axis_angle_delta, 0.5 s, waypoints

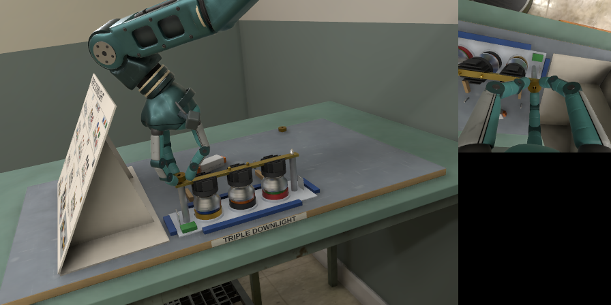R 350 385 938, 2 3 -100, 18 98 3, 20, tips 0 -18 152, 15 9 152, -16 9 152. Base. Camera -315 391 1219, 92 -14 -36, -19 -97 -11

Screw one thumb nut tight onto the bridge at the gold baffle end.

position: 0.1 0.0 0.0; rotation: 0.01 0.01 -1.00 50.6; gripper: 0.5; thumb: 0.0 0.6 -0.2; index: -0.6 -0.4 -0.3; middle: 0.5 -0.3 -0.2
base: 0.0 0.0 0.0
